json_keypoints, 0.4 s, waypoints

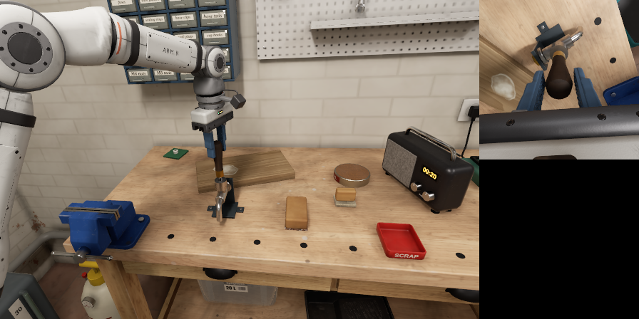R 503 -359 218, 0 0 -100, -78 62 0, 36. Camera -171 -385 550, 88 -4 -48, -8 -99 -6
{"arm": {"points": [503.6, -359.3, 338.0, 525.4, -376.6, 217.9, 481.1, -341.6, 218.1]}}

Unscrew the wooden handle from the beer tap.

{"arm": {"points": [503.3, -359.6, 337.6, 500.4, -387.4, 217.5, 506.2, -331.2, 217.7]}}
